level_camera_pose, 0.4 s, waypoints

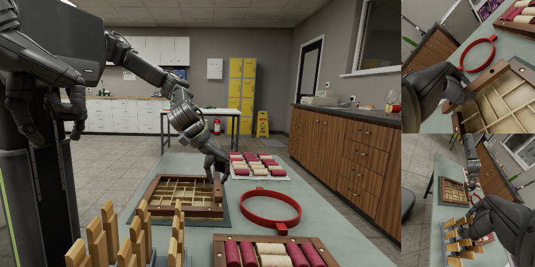R -182 59 253, 0 100 0, 64 0 77, 15, tips 12 20 104, 13 60 105, 5 36 62, -9 34 55, -18 32 50. L 51 247 532, 0 100 0, -100 0 3, 7, tips 12 -25 104, 13 -52 105, 6 -37 53, -8 -35 47, -18 -35 43. Base. Camera 301, 0 21 98, 100 -2 0
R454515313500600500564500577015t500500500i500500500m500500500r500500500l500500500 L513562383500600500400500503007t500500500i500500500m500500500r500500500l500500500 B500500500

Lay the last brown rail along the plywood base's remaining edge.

Rl501500499 L513563383500600499400500501000t501491497i501510497r500501501
